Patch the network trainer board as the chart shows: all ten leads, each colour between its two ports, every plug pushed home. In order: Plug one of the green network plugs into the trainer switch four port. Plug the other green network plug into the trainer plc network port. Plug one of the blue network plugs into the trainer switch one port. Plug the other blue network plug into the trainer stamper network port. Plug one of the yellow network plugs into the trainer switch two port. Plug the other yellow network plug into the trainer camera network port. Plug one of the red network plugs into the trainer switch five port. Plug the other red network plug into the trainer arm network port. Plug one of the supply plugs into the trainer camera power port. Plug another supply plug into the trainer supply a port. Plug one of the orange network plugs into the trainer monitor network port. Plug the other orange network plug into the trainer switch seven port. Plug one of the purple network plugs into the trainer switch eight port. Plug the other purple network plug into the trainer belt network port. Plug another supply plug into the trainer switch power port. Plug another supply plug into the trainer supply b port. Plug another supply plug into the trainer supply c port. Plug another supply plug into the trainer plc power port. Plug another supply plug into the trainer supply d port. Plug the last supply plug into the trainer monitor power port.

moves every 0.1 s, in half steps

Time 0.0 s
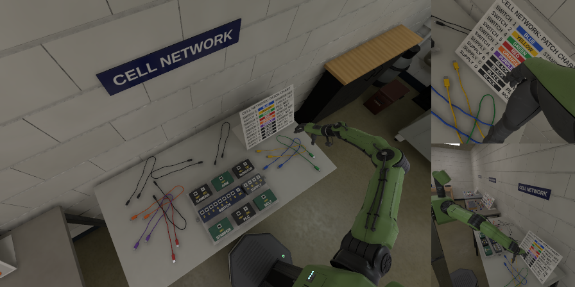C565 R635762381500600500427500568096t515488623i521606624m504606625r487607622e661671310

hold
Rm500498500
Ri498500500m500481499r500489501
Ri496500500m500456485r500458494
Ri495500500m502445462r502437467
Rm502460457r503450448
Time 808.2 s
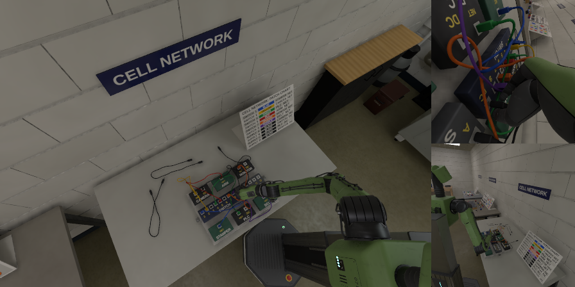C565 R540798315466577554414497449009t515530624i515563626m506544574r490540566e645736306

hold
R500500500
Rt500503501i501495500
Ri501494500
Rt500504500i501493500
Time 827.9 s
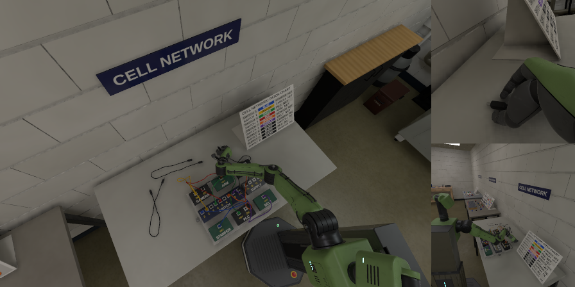C565 R515813385461572557583500556015t516526624i515567626m506544574r490540566e582765326

Ri500494500
Rt499505500i500494500
Rt499505500i500493500
Ri500494500
Rt499505500i501493500
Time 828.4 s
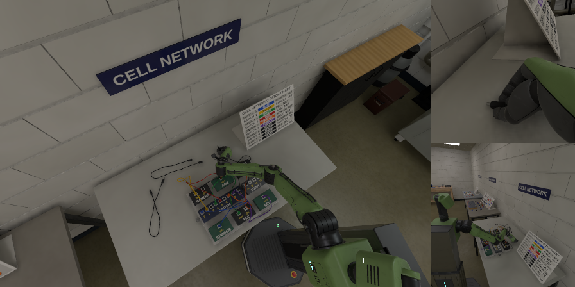C565 R515813385461572557583500556004t516533625i516558626m506544574r490540566e582765326

Rt499505500i501494500
Rt500505498i501493497
Rt500510496i502488495m501500497r500500497
Rt501515494i503485493
Rt500514495i502488495m500500497r500500497
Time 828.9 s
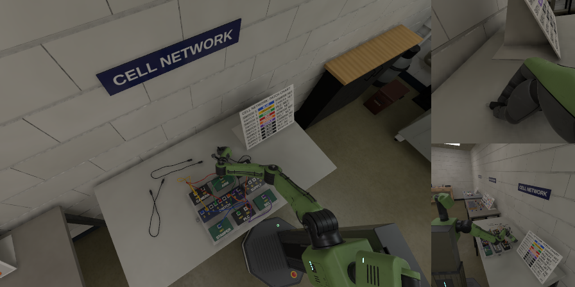C565 R515813385461572557583500556001t516533624i516555626m507544572r490540564e582765326

Rt500512496i501490496m500500497r500500497
Rt500507498i501493498m500500497
Rt500506499i501494498m500500497r500500497
Rm500500497r500501497
Ri501493498m500500497
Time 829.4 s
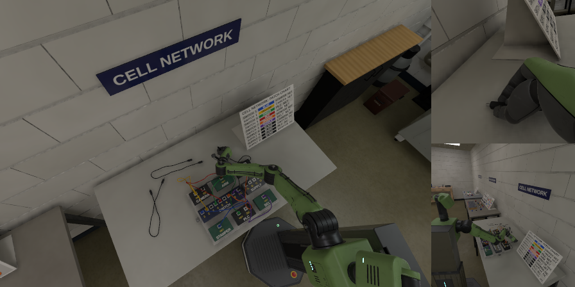C565 R515813385461572557583500556002t516534624i516557626m506544568r490540559e582765326

R500496500r500501499
R500486500r500501499e500486500
R500472500e500472500
R500462500e500462500
R502454499e500458500
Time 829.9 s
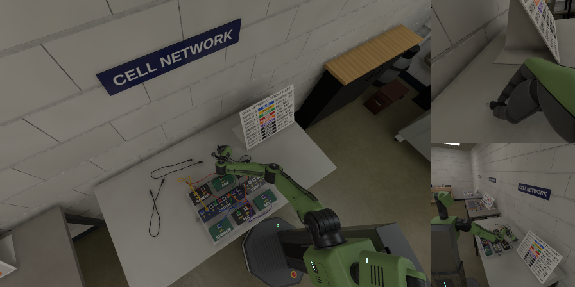C565 R515807385461572557583500556002t516534625i516556626m507544566r490542558e582760326

R502446499e501454502
R500446500e501452502
R502450499e500456500
R502454499e500456500
R502454499e500456500
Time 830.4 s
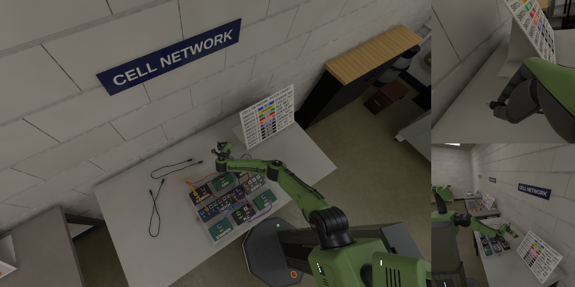C565 R515794385461572558583499556002t516534625i516556626m507544566r490542558e582747327

R502454499e500456500
R502456499e500456500
R502456499e500456500
R502452499e500456500
R500452500e500456500
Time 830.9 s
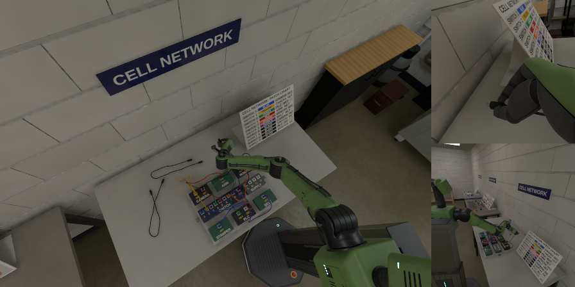C565 R515781385461572558583499556002t516534625i516556626m507544566r490542558e582734327

R500454500e500456500
R502454499e500456500
R502454499e500456500
R502454499e500456500
R502456499e500456500
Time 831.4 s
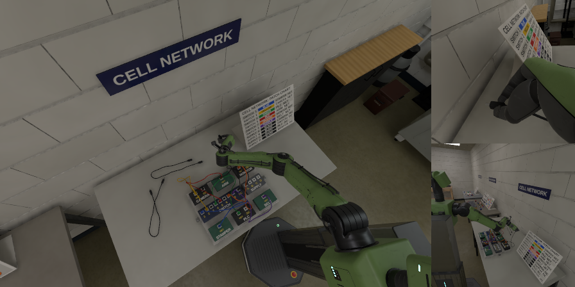C565 R515769385461572558583500556002t516534625i516556626m507544566r490542558e582722327

R499456498e500458500
R499462498e499458498
R500472500e499466498
R502484499e500480500
hold
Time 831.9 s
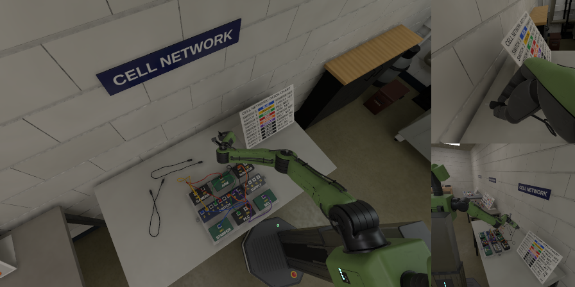C565 R515760385461572557583500556002t516534625i516556626m507544566r490542558e582712326

hold
R498498501
hold
hold
hold
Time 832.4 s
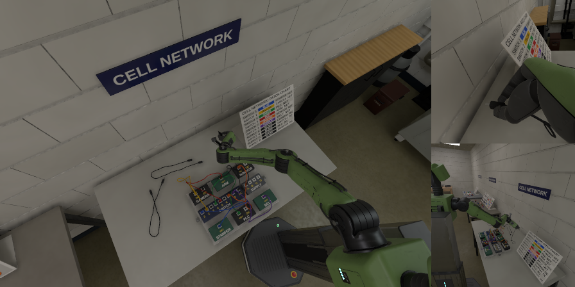C565 R515760385461572557583500556002t516534625i516556626m507544566r490542558e582712326

R498484507503488491500
R496470514507476481500t502508497m500500499
R496466516508470479500i501492497
R495468512509470476500r500501499
R492468509509470476500m500500499
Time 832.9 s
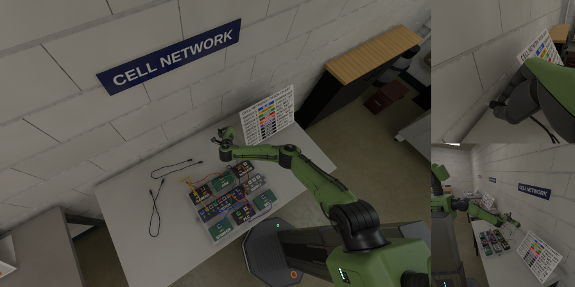C565 R514754388461575554568484571002t517534624i516556626m507544565r490542557e586708331

R489468505509472476500
R490470503509474476500
R490472501509474476500
R489474499509472476500
R489474497509472476500
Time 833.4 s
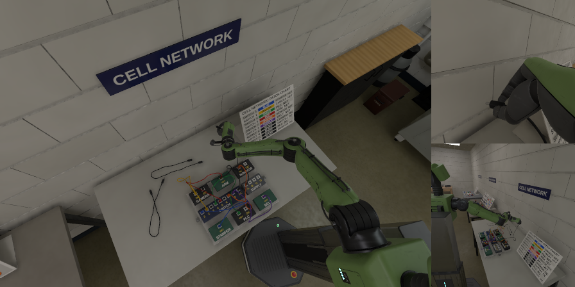C565 R511746389465579551542465584002t517534624i516556626m507544564r490543557e589700336

R489476493509474474500
R489478491509474474500
R486480490511474474500t499508498
R488482489509474474500
R488484487509474476500
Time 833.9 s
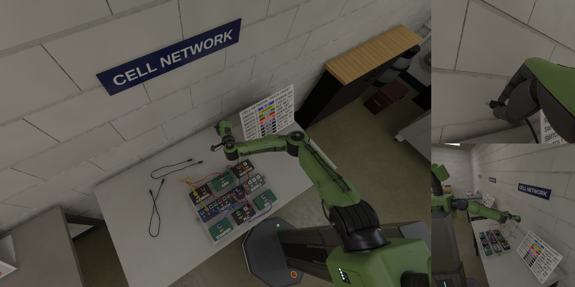C565 R509740386473582551510450586002t516534624i516556626m507544564r490543557e591693340

R485486486509474476500
R487488483511474474500
R486490481511474474500
R488492481511474474500
R487494479511474476500
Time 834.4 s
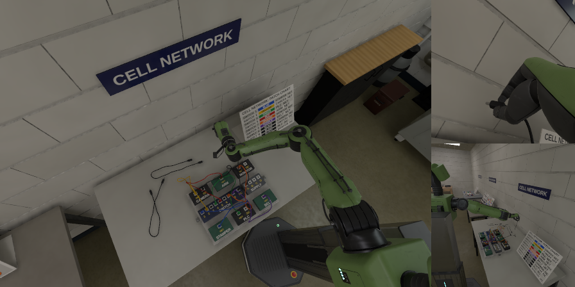C565 R505737382480582553476443579002t516534624i516556626m507544564r490543557e591686342

R485496479509474476500
R485498479509472476500
R485500479509472476500
R485502477509472474500
R487504477509472476500
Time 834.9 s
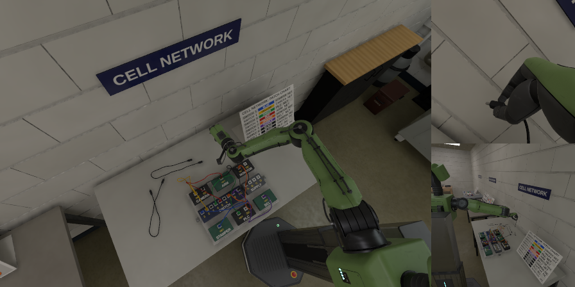C565 R502737377485581557444445563002t516533624i516556626m507544564r490543557e590679344

R487506477508472477500
R486510475508472477500
R486510475508472479500
R486512475508470479500
R484514476508468479500e488482502
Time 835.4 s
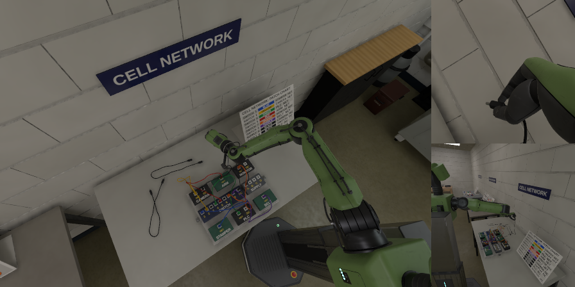C565 R498739370486579559419456540002t516533624i516556626m507544564r490543557e589674344

R487518477508468479500e490482501
R487518477506468479500t500509497e492486500
R489520476505468482500t500508498e494490500
R489520476503468482500t500509497i501492497e496492499
R491522476503468482500t500508498i501492498e496492499
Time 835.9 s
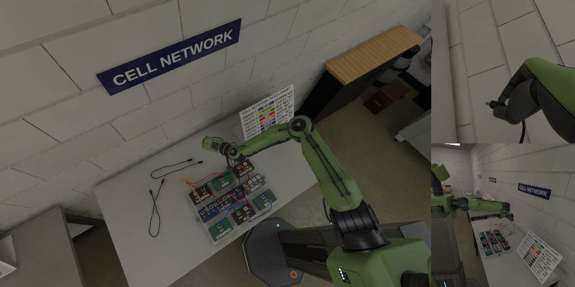C565 R494744364483579559405471510002t516534624i516556625m507544564r490543557e587671344

R491520478501466483500t500509497i501492497e494490500
R493520477502466485500t500508498i501492498e494490500
R495520476500466485500t500510498i502490497m500501499
R495520476498464486500t500508498i501492497
R497518478498464486500i502491497
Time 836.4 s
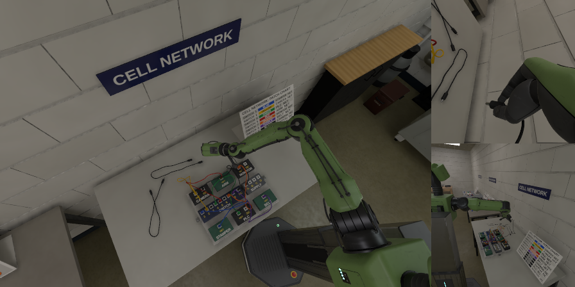C565 R492750357476581553403485478002t516534625i516556626m507545563r490543557e585668344

R500518479497464489500i501492497
R502516480495464489500
R507514481495464491500
R509510481493464492500
R513508481491464492500
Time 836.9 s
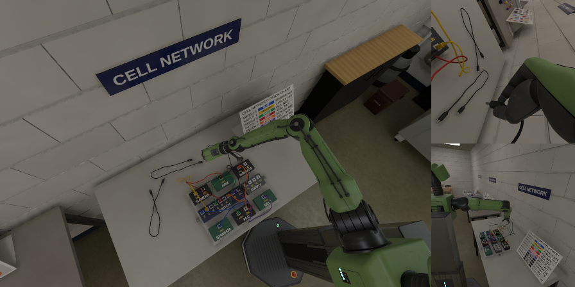C565 R493754352468586540415493447002t516534624i516556626m507545563r490543557e584668344

R516504485489464493500t500509497
R521504485489464493500t499508498
R524502484490464495500
R530498482491464497500
R535496483489464497500t500509497
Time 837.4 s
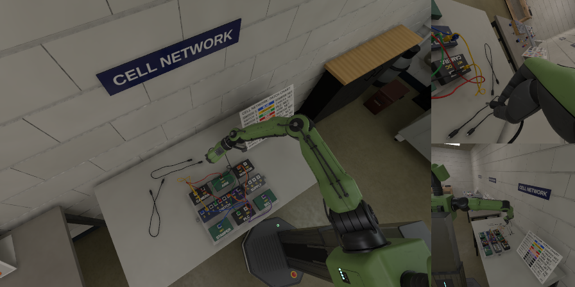C565 R499755346462590520438491422002t516534625i516556626m507545563r490543557e584667344

R538496486489464497500
R542494487489464499500t501511497i502490497
R544494487490462501500t501512496i502488496r500500499
R548494485490462501500t501514496i502486495
R552494486490464503500t501515495i503484494
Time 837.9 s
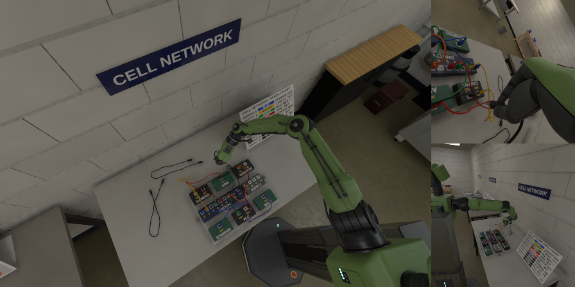C565 R510754342459591497468482407001t516534624i516556626m507545563r490543556e585669344

R555494488491464505500t501517494i503483493
R559498486492464507500
R563504487492464509500
R567512486493466512500
R571518485494466516500
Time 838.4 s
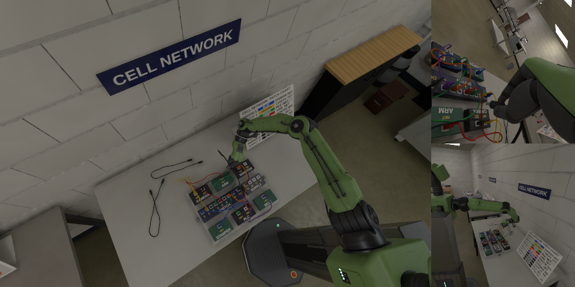C565 R526755338456586476502474403001t516534624i516556626m507545563r490543556e588671344

R572528482498468521500
R574536482499472525500
R577542479502474527500t501514495i503486495m500500499
R577544477504476526500t501513496i502488496
R568538477506480525500t501511496i502489496
